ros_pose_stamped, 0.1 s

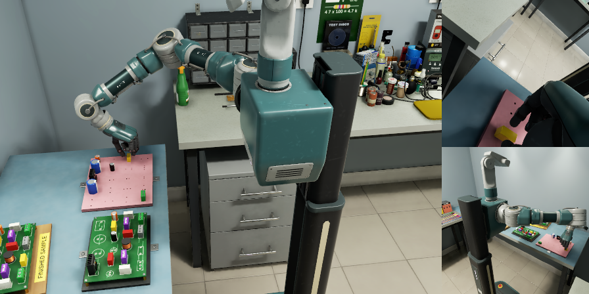R 434 -394 30, 0 0 -100, -100 1 0, 10, tips 15 29 124, 15 64 125, 7 44 75, -10 40 66, -22 39 60. Base. Camera 295 856 885, -12 -82 -56, -99 14 0
pose: {position: {x: 0.4337, y: -0.3936, z: 0.0302}, orientation: {x: 0.704, y: -0.710, z: 0.003, w: 0.001}}
gripper: {position: 0.0097}
thumb: {thumb_x: 0.0149, thumb_y: 0.0291, thumb_z: 0.1240}
index: {index_x: 0.0154, index_y: 0.0638, index_z: 0.1252}
middle: {middle_x: 0.0067, middle_y: 0.0438, middle_z: 0.0747}
ring: {ring_x: -0.0101, ring_y: 0.0403, ring_z: 0.0664}
little: {little_x: -0.0215, little_y: 0.0392, little_z: 0.0597}
base: {forward: 0.0000, left: 0.0000, turn_left: 0.000}

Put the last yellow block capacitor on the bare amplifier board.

pose: {position: {x: 0.4339, y: -0.3934, z: 0.0224}, orientation: {x: 0.704, y: -0.710, z: 0.003, w: 0.000}}
gripper: {position: 0.0050}
thumb: {thumb_x: 0.0149, thumb_y: 0.0331, thumb_z: 0.1240}
index: {index_x: 0.0154, index_y: 0.0598, index_z: 0.1252}
ring: {ring_x: -0.0101, ring_y: 0.0404, ring_z: 0.0667}
little: {little_x: -0.0212, little_y: 0.0392, little_z: 0.0599}
base: {forward: -0.0001, left: -0.0001, turn_left: 0.000}
